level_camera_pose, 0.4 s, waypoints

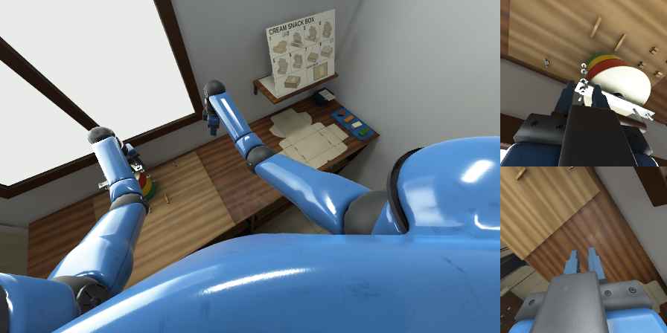R -177 616 548, -21 98 0, -6 -1 100, 20. L -547 704 399, 0 100 0, -68 0 -73, 36. Base. Camera 933, 0 87 49, 100 0 0
R456654387479598500494499600020 L363676350500600500432500427036 B500500500

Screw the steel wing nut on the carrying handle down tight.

L363675350500600500432500426045
